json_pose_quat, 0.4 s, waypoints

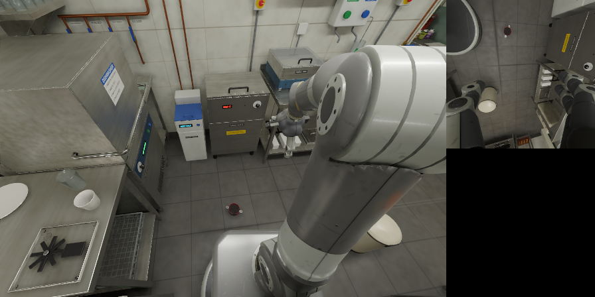R 544 -120 1127, 27 -8 -96, 96 10 26, 144, tips 0 -85 176, 30 83 178, 0 83 178, -30 124 157. Base. Camera 18 156 1689, 64 -1 -77, -1 -100 0
{"arm": {"position": [0.544, -0.120, 1.127], "rotation": [0.126, 0.668, 0.730, 0.062], "gripper": 0.144, "thumb": [0.000, -0.085, 0.176], "index": [0.030, 0.083, 0.178], "middle": [0.000, 0.083, 0.178], "ring": [-0.030, 0.124, 0.157]}, "base": [0.000, 0.000, 0.000]}

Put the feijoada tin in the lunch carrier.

{"arm": {"position": [0.544, -0.120, 1.031], "gripper": 0.145}}
